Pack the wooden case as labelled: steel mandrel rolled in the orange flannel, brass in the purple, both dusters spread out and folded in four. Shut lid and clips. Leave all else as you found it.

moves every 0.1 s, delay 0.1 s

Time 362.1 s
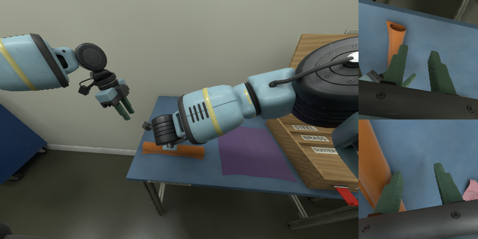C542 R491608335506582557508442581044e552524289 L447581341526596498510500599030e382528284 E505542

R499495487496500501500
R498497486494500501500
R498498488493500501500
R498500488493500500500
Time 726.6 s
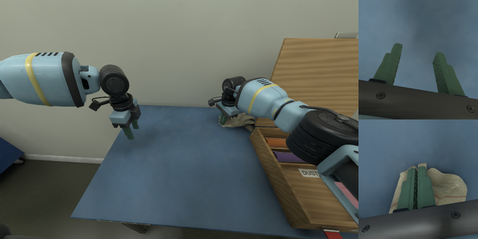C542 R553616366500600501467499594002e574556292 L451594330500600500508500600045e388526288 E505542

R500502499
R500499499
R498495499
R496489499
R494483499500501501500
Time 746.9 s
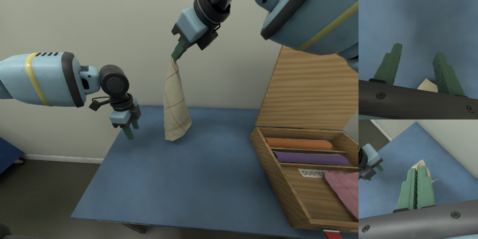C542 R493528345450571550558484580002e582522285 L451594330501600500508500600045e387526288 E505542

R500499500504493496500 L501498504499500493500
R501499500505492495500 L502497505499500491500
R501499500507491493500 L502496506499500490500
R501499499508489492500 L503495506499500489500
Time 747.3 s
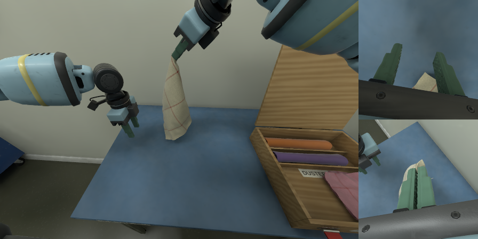C542 R494528345450571550548476584002e582522285 L451593332511599499508500600045e385528286 E505542

R501499499507489492500 L502495507499500488500
R502499500507489493500 L502495507499500488500
R501499500508489493500 L503495507499499488500
R502499500508489493500 L503495507499499488500
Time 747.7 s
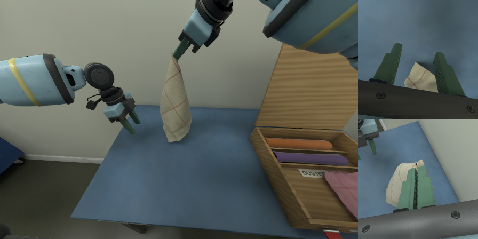C542 R494528345450571550528459587002e582522285 L453590335531595497508500600045e380533284 E505542

R502499500508489492500 L503495507499500489500
R501499500507489492500 L503494507500500489500
R501499500507489492500 L503494507500500488500e496506498
R501499500508489493500 L503495507499500488500
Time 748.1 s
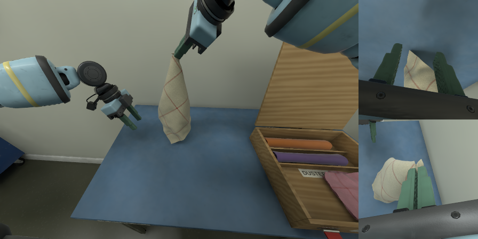C542 R495527345450571549511448585002e582522285 L454588338545589497508500600045e378536283 E505542

R502499500508489493500 L504494507499500488500
R502500500507489492500 L503494507499500488500
R501500500507489492500 L503494508499500488500
R501499500508489493500 L503494508499500488500
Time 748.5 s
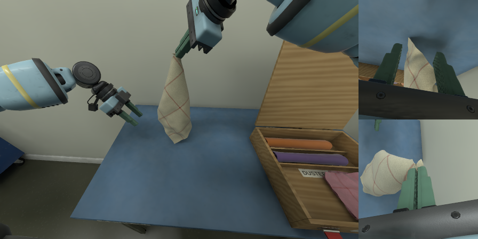C542 R496527345450571549488438577002e583522285 L455585341562578495508500600045e376541282 E505542

R502499500508489493500 L504494508499500489500
R502499500508489492500 L504494508499500489500
R501499500508490492500 L504493508499500488500
R501499500507490493500e503496497 L503494508499499488500
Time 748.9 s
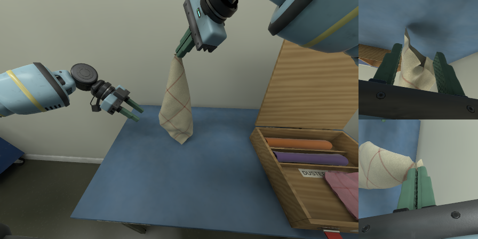C542 R496526345450571550471432567002e583522284 L457582344573568494509500600045e376544283 E505542

R502500499507490493500 L503494507499499489500
R502500500506491494500 L503494506500500491500
R501499500505493495500 L503496505500500493500e502503502
R501499500503495496500 L502497504499500495500
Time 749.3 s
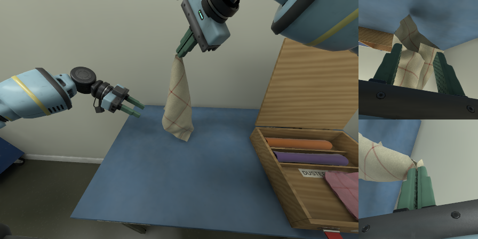C542 R497526345450571550456429555002e584521284 L458580347582556493508500600045e376549283 E505542

L501498502500500497500
hold
hold
R500500500
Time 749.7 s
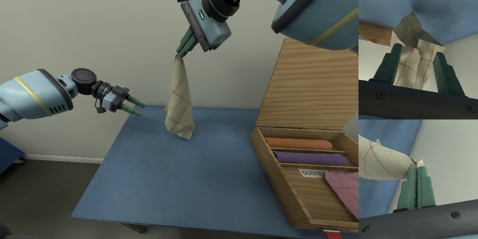C542 R497526345450571549452430553002e584521284 L459579348585553493508500600045e377549283 E505542

hold
hold
hold
hold
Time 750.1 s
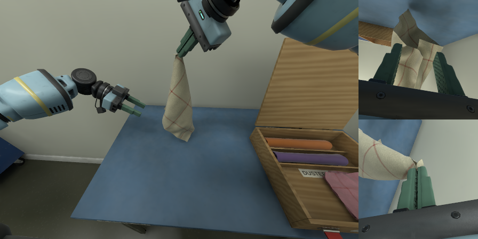C542 R497526345450571549452430553002e584521284 L459579348584553493508500600045e377549283 E505542

hold
hold
hold
hold
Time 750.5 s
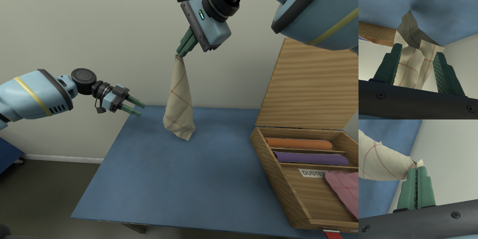C542 R497526345450571549452430553002e584521284 L459579348584553493508500600045e377549283 E505542

hold
hold
hold
hold
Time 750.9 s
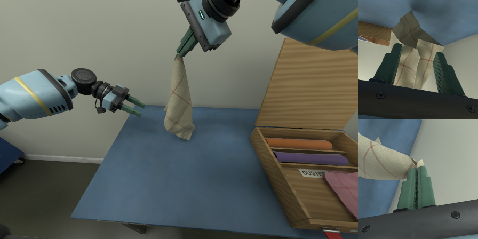C542 R497526345450571549452430553002e584521284 L459579348584553493508500600045e377549283 E505542

hold
hold
hold
hold
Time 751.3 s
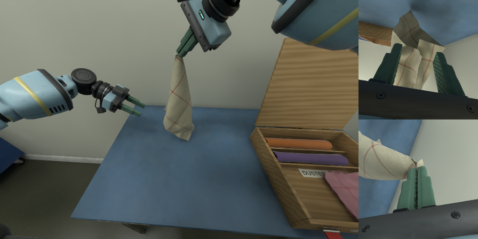C542 R497526345450571549452430553002e584521284 L459579348584553493508500600045e377549283 E505542

hold
hold
hold
hold
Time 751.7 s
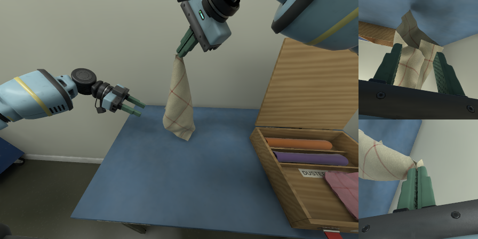C542 R497526345450571549452430553002e584521284 L459579348584553493508500600045e377549283 E505542

hold
hold
hold
hold
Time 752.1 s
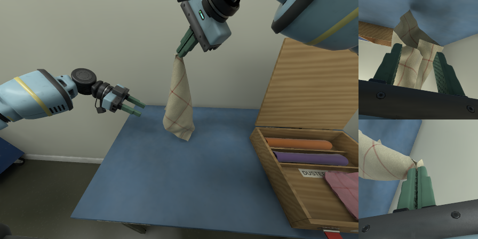C542 R497526345450571549452430553002e584521284 L459579348584553493508500600045e377549283 E505542

hold
hold
hold
hold
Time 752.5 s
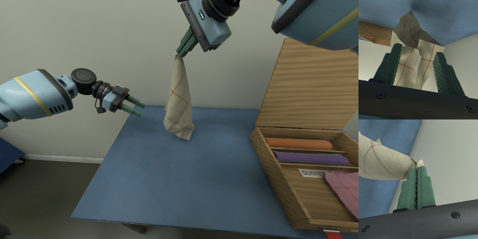C542 R497526345450571549452430553002e584521284 L459579348584553493508500600045e377549283 E505542

hold
L506498501500500499497
L513496503499500498500e507508506
L521495504499500497496
L526494505500500496491
